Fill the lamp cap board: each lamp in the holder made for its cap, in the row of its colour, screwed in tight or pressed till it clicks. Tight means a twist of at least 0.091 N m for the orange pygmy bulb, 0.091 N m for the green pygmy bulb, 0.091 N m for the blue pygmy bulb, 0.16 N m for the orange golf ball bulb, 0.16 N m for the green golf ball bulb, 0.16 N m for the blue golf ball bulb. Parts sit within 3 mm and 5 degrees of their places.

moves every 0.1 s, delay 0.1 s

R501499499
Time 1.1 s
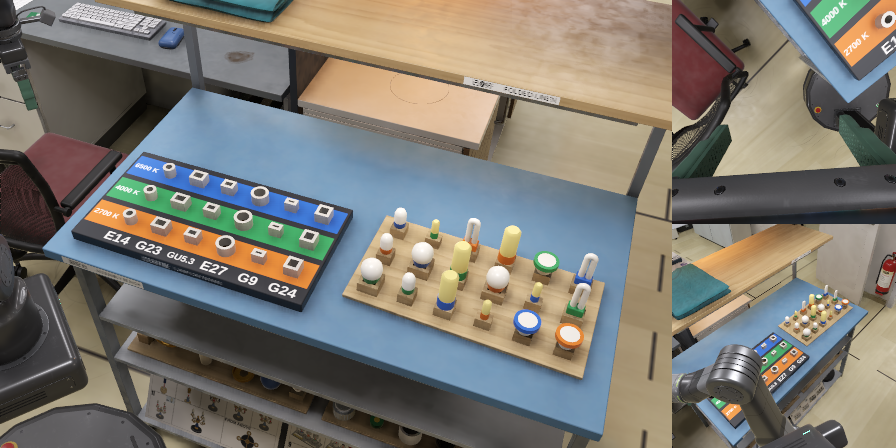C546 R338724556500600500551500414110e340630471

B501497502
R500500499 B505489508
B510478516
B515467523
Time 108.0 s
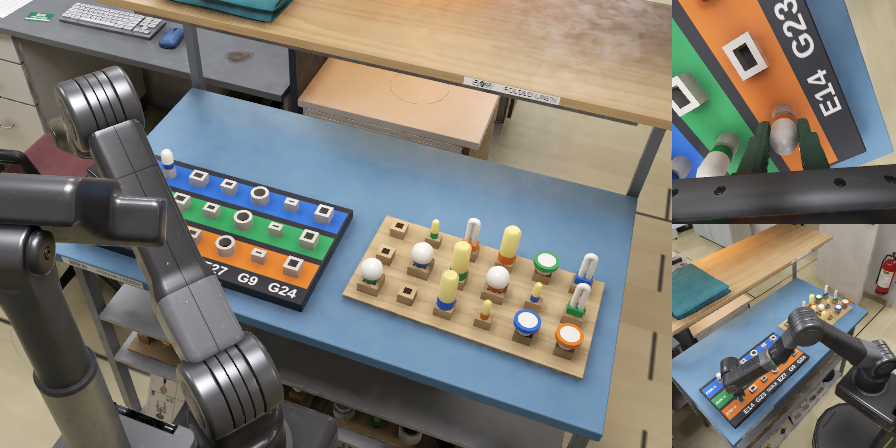C546 R388774524500600500431500428040e416658456

R500497499
R500489499
R501478499
R505467498500496500500
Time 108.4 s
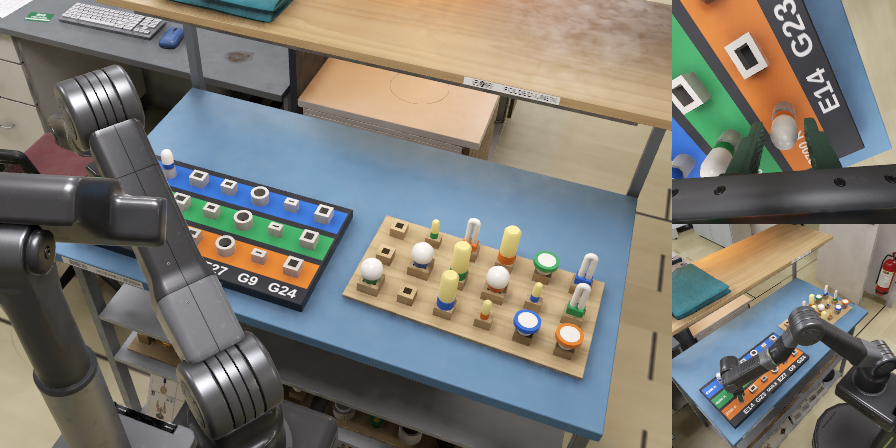C546 R388771524500600500430500428040e417658455

R511461496500491500519
R528464493500486500500
R546472490500483500500
R556483488500481500500
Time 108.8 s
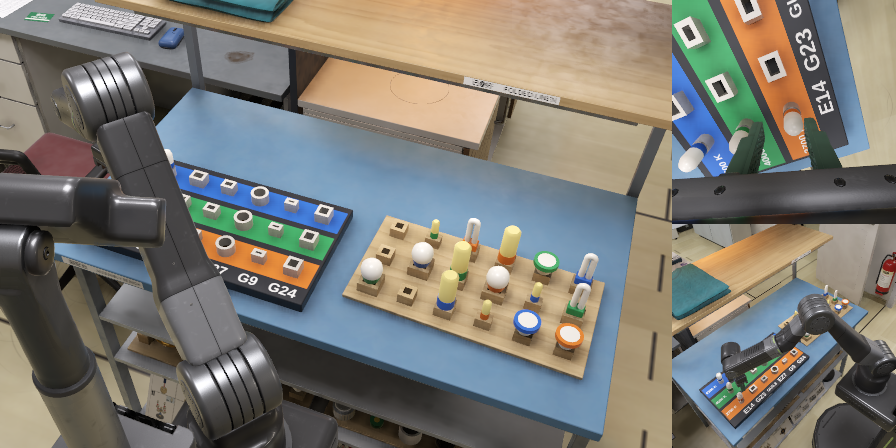C546 R397756522500600500443500418040e423649450

R559493487500480500500
R560498487500480500500
R560499486500481499500
R560499486500481499500
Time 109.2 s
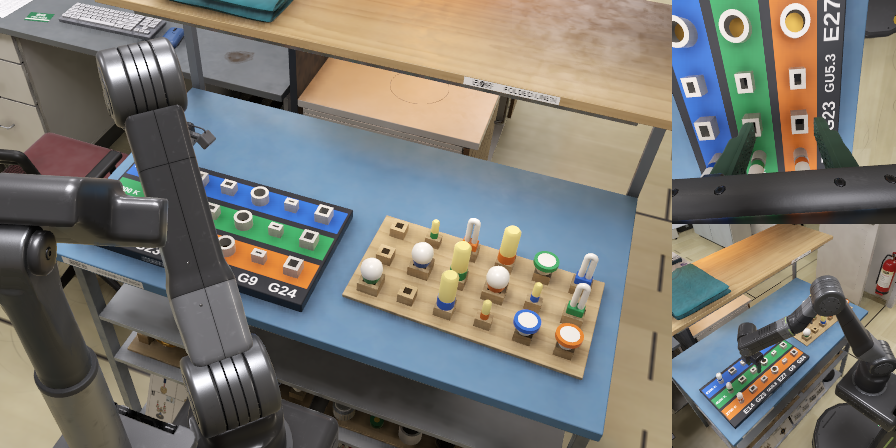C546 R423753518499600500469500405059e437640445

R559499487500480500500
R560499487500480500500
R560500487500480499500
R560499486500481499500
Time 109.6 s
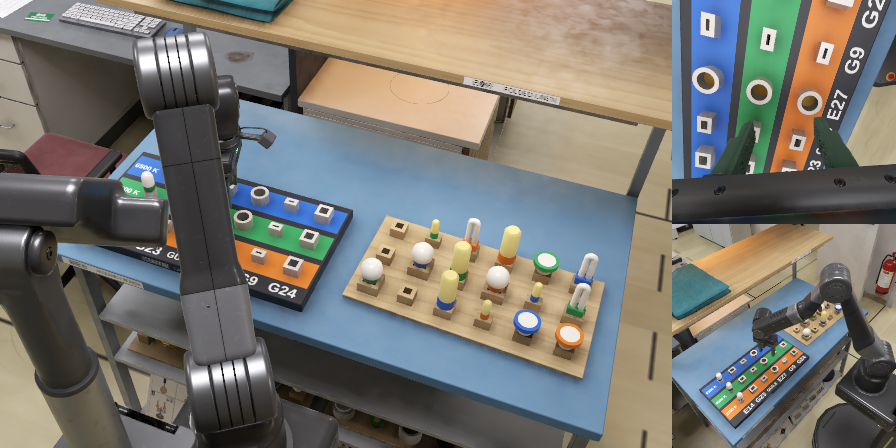C546 R449753513499600500499500400059e449635442

R559499487500481499500
R560499487500480499500
R560500487500480500500
R560499487500481500500
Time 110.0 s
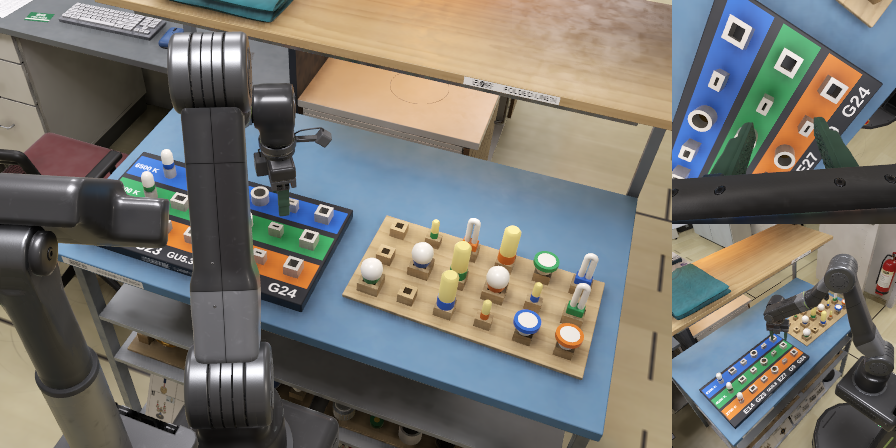C546 R475753508500600500529500404059e461633440

R559499486500481499500
R559500486500480499500
R559501487500480499500
R560502488500480499500
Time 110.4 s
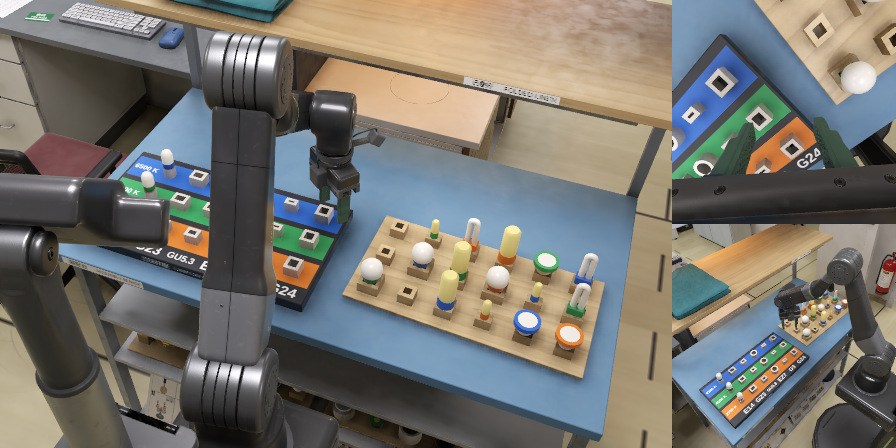C546 R502753503499600500555501417059e472633440

R559503487500480499500
R559504487500481499500
R557504488500481499500
R549505489500480499500
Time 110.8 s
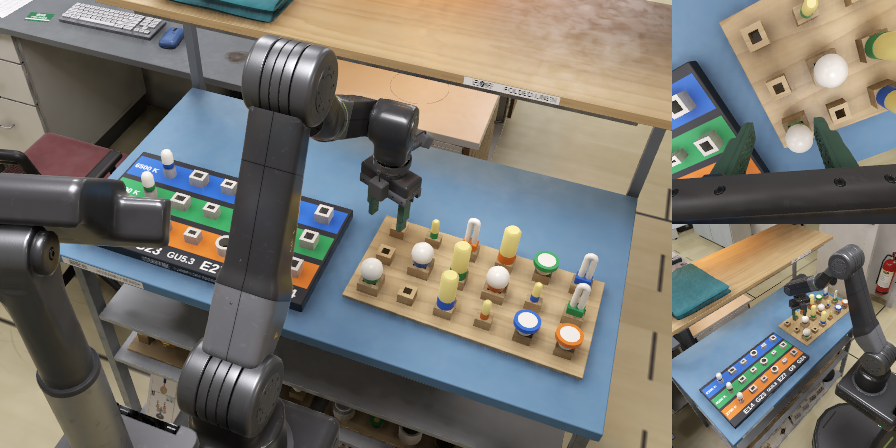C546 R528755499499600500577501436059e485635441

R539504491500481499500
R526502494500485499500
R514501496500489500500
R505500498500494500500
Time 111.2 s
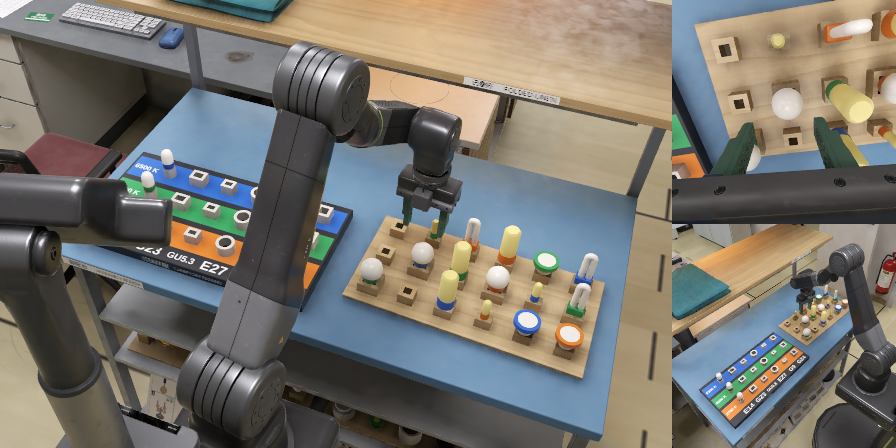C546 R544757496499600500592501460059e495639442

R501500499
hold
hold
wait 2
R498499500
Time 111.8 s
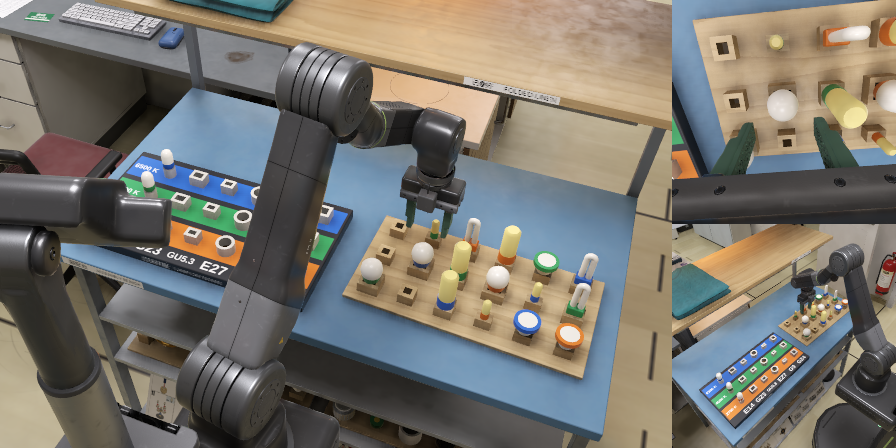C546 R544757495500600500592500461059e496639442

R497499500
hold
hold
hold
R500511499
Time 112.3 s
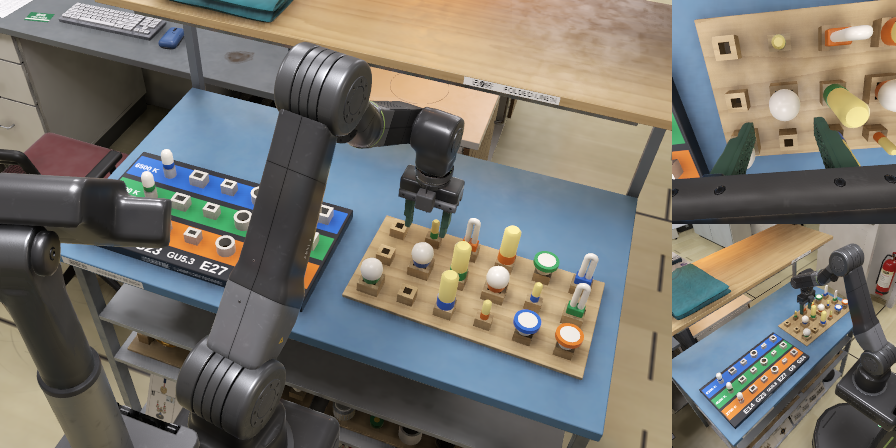C546 R543757496500600500592500461059e495639442

R500523499
R500534499
R499538499
R499532499
